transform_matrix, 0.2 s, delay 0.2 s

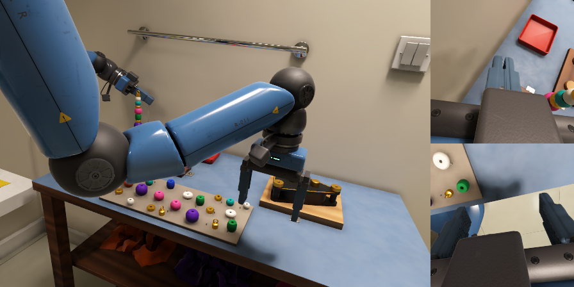R 398 -483 109, 0 0 -100, 0 -100 0, 94. L 757 71 163, 37 -76 -53, -90 -44 0, 3. Camera -67 -547 399, 86 35 -36, 41 -91 10
right matrix: 1.000 0.000 -0.001 0.398 0.000 -1.000 0.000 -0.483 -0.001 0.000 -1.000 0.109; gripper: 0.094
left matrix: 0.238 -0.897 0.373 0.757 -0.474 -0.443 -0.761 0.071 0.847 0.004 -0.531 0.163; gripper: 0.003

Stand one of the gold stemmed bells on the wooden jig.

right matrix: 1.000 0.000 0.000 0.398 0.000 -1.000 0.000 -0.483 0.000 0.000 -1.000 0.109
left matrix: 0.238 -0.897 0.373 0.758 -0.475 -0.442 -0.761 0.071 0.847 0.004 -0.531 0.170; gripper: 0.000
